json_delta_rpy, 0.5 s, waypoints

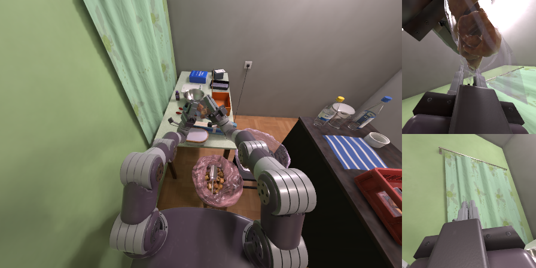R 607 26 1114, 39 61 69, 84 -54 0, 6. L 606 95 1080, 33 -35 88, 88 44 -15, 25. Base. Head 5 48. Camera 22 7 1496, 66 6 -74, 9 -100 0

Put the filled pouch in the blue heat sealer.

{"right": {"position": {"x": 0.1, "y": 0.1, "z": 0.0}, "grip": 0.07}, "left": {"position": {"x": 0.5, "y": 0.2, "z": -0.1}, "rotation": {"roll": 0.0, "pitch": 0.1, "yaw": 0.0}, "grip": 0.18}}
